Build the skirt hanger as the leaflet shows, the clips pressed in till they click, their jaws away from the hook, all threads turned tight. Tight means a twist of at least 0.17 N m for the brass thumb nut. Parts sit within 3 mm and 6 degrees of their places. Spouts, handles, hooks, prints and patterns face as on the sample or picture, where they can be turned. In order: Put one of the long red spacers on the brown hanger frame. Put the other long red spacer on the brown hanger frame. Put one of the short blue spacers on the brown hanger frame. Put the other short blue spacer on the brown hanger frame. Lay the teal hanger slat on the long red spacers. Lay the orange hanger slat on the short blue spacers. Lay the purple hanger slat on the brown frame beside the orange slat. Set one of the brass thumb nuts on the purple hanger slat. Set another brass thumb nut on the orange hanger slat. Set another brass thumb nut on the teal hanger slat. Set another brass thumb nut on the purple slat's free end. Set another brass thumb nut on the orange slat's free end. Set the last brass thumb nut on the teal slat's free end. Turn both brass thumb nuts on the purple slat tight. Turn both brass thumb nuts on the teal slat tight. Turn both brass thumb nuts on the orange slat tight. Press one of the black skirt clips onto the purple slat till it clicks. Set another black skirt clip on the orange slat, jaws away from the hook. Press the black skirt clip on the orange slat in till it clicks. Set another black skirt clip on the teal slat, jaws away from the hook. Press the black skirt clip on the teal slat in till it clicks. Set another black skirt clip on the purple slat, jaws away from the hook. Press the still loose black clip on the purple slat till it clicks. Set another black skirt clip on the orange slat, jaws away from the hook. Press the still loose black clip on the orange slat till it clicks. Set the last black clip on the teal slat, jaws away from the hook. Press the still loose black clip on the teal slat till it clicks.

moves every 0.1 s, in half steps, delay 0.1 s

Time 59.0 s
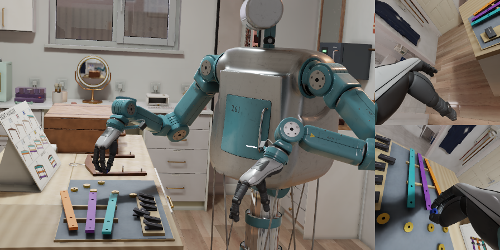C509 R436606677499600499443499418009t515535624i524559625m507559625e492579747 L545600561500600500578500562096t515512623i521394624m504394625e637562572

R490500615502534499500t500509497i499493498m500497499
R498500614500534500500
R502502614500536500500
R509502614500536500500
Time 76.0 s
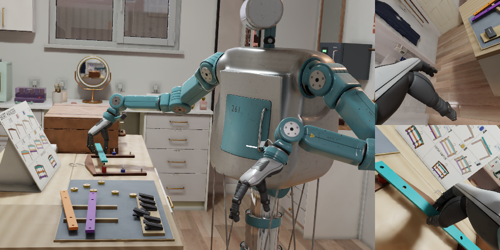C509 R413615786513599499405512470019t516525626i521560625m505560624e497556776 L545600561500600500578500562096t515512623i521394624m504394625e637562572

R501504502
R501506502
R500506500
R500508500
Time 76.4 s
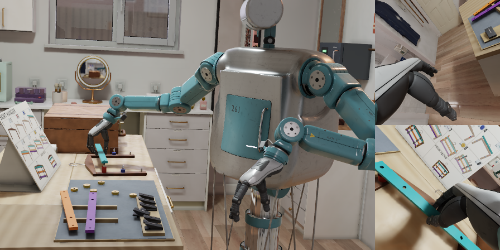C509 R413616786513599499405512470019t516525626i521560625m505560624e497556776 L545600561500600500578500562096t515512623i521394624m504394625e637562572

R500506500
hold
hold
R500506500
R500512500
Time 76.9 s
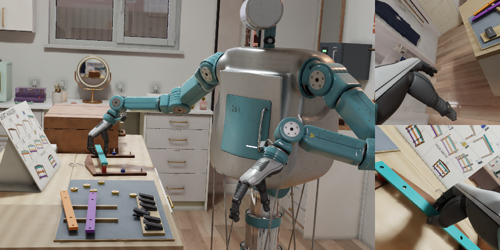C509 R413617786513599499405512470019t516525626i521560625m505560624e496556776 L545600561500600500578500562096t515512623i521394624m504394625e637562572

R500514500
R500512500
R500508500
hold
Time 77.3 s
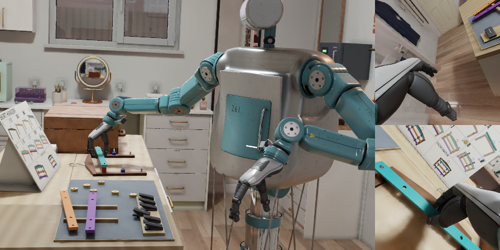C509 R413620786513599499405512470019t516525626i521560625m505560624e496557775 L545600561500600500578500562096t515512623i521394624m504394625e637562572

hold
hold
R500502500t500505499i500501500m500501501
Rt500499500i500499500m500499500
Ri500501500m500501500
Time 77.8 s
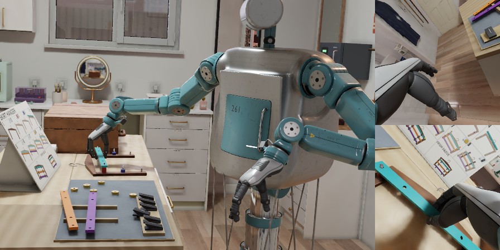C509 R413620786513599499405512470020t516525626i521560625m505560624e496557775 L545600561500600500578500562096t515512623i521394624m504394625e637562572

R500498500t500498500i500501500m500501500
R500490500t500498500i500502500m500503500
R500480500t500498500i500503500m500503500
R499462498t500495499i501508500m500508500
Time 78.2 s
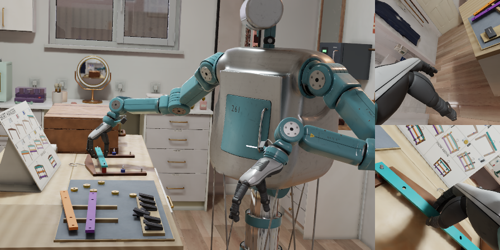C509 R413619786513599499405512470025t516522626i521562625m505562624e496557775 L545600561500600500578500562096t515512623i521394624m504394625e637562572

R500448494t499498498i502507500m501507500
R500446478t499501498m501505501
R502452459i502502500m501502501
R501468435t500502500m501501501
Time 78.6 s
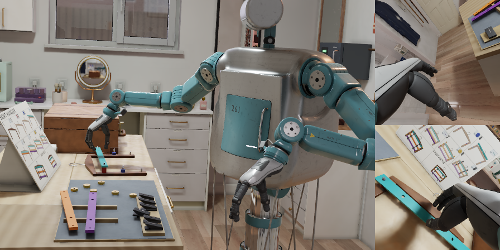C509 R413609783513599499405512470033t515521625i523570625m506569625e498555778 L545600561500600500578500562096t515512623i521394624m504394625e637562572

R501484418499500503500
R504496402t500501500
R503500394499500503500
R501500389e498508494
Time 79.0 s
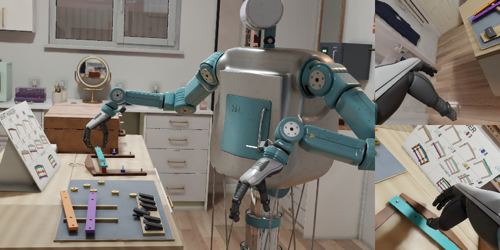C509 R414606768512599499405511470033t515522625i524570625m506570625e502557778 L545600561500600500578500562096t515512623i521394624m504394625e637562572

R503500388499498503500
R503498388499498503500
R503498390499500503500
R502500390499500503500
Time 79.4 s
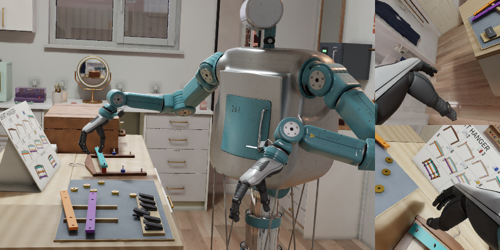C509 R414606745510599500405509470032t515523624i524570625m507570625e500559776 L545600561500600500578500562096t515512623i521394624m504394625e637562572

R502500390499500503500
R502500390500500504500
R503500390
R503500388499500503500
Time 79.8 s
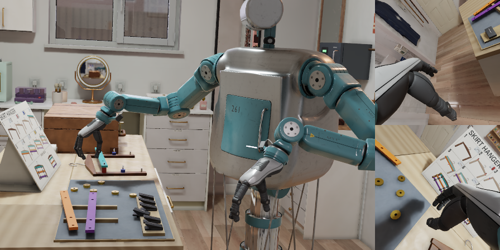C509 R415606719507600500405507470032t515523624i524570625m507570625e493561771 L545600561500600500578500562096t515512623i521394624m504394625e637562572

R503498388
R503500390499500503500
R502500390
R503500388499498503500
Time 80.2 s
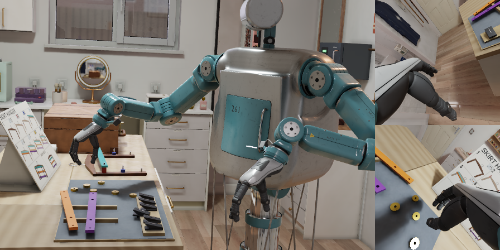C509 R415606699506600500405506470032t515523624i524570625m507570625e485566760 L545600561500600500578500562096t515512623i521394624m504394625e637562572

R503500388499498503500
R503500390500500504500
R502500390
R503500390499500503500
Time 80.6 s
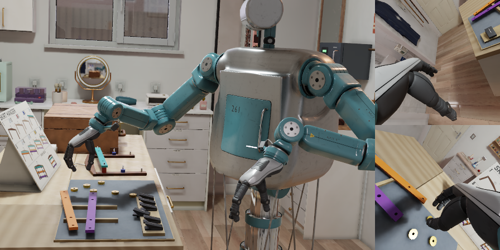C509 R416606673504600500405504470032t515523624i524570625m507570625e479572742 L545600561500600500578500562096t515512623i521394624m504394625e637562572

R503500390
R503500390500498504500
R502498390
R502498392
